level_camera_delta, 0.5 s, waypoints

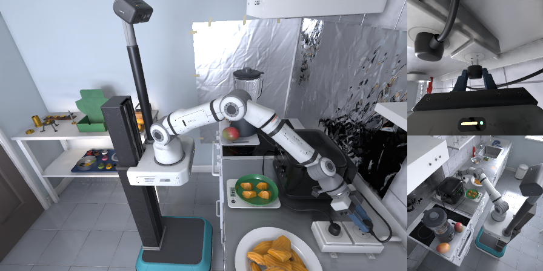R 510 642 440, 56 64 -53, 69 1 73, 34. Base. Camera 736, -3 52 85, 100 5 0

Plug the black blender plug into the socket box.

R499505503499500499491 B500500500
